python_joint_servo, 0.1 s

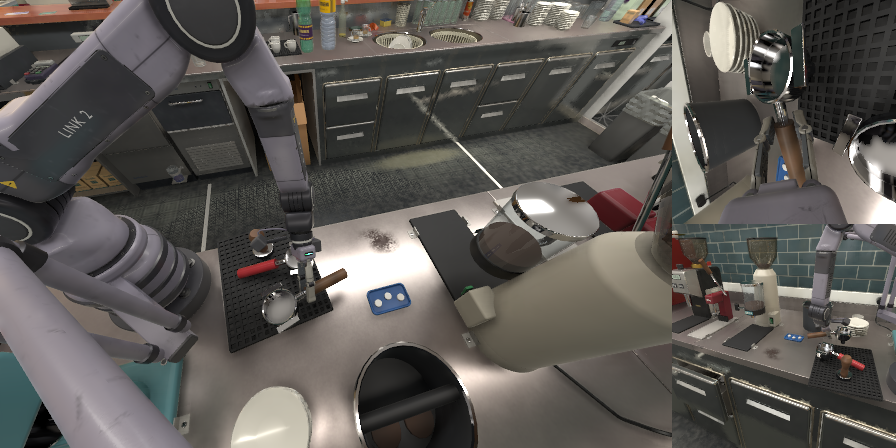R joints 43 57 120 -76 44 57, 155 -326 89, -56 -40 -73, 24 76 -60, 24. Camera 43 -463 557, 51 30 -81, 50 -86 0
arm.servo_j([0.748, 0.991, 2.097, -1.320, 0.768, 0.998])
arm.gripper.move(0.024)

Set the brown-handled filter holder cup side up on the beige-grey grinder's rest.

arm.servo_j([0.730, 0.997, 1.975, -1.317, 0.799, 0.809])
arm.gripper.move(0.000)
